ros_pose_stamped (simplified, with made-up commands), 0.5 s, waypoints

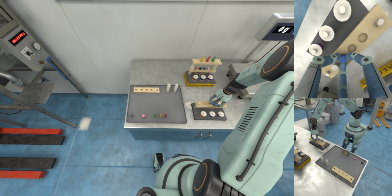R 433 -281 89, 0 0 -100, 98 19 0, 17, tips 0 -15 146, 14 8 147, -15 9 146. Base. Camera 40 212 781, 52 2 -86, 3 -100 0
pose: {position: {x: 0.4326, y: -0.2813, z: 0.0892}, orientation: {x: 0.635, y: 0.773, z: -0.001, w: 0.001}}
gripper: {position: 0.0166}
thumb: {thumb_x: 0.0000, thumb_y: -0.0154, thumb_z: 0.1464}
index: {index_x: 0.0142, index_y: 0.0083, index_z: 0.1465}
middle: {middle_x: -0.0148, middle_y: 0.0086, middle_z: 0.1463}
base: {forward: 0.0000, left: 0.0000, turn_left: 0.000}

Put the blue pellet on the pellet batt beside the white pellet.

pose: {position: {x: 0.4324, y: -0.2792, z: 0.0984}, orientation: {x: 0.635, y: 0.773, z: -0.001, w: 0.001}}
gripper: {position: 0.0274}
thumb: {thumb_x: 0.0000, thumb_y: -0.0203, thumb_z: 0.1465}
index: {index_x: 0.0187, index_y: 0.0106, index_z: 0.1467}
middle: {middle_x: -0.0192, middle_y: 0.0109, middle_z: 0.1464}
